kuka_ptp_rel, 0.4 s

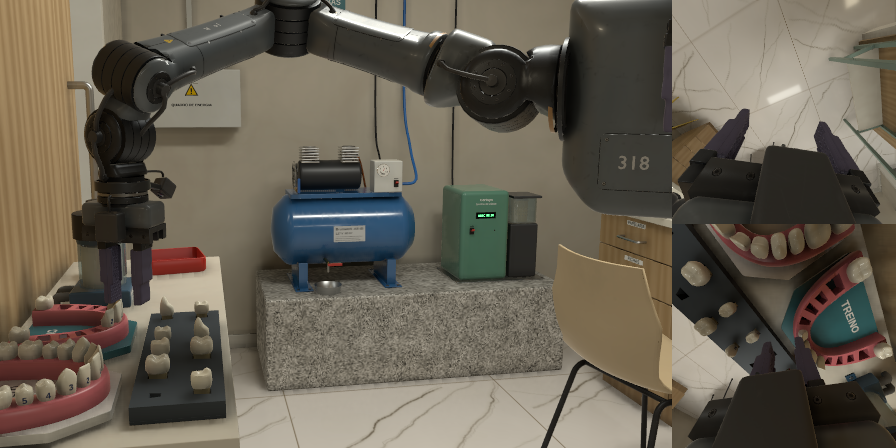R joints 10 111 -33 91 -67 20 75, 305 -676 83, 0 -1 -100, 21 -98 1, 31. L joints 158 13 -114 118 -48 55 -158, 321 12 320, 0 0 -100, 0 -100 0, 94. Torso joints 548. Base. Camera 1015 -56 333, -90 -40 -17, -41 91 0

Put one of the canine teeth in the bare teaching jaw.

R: PTP_REL {A1 6.99, A2 6.52, A3 -9.12, A4 19.96, A5 7.50, A6 -3.52, A7 -5.09}
L: PTP_REL {A1 0.04, A2 -0.05, A3 0.00, A4 -0.15, A5 -0.02, A6 0.09, A7 -0.07}
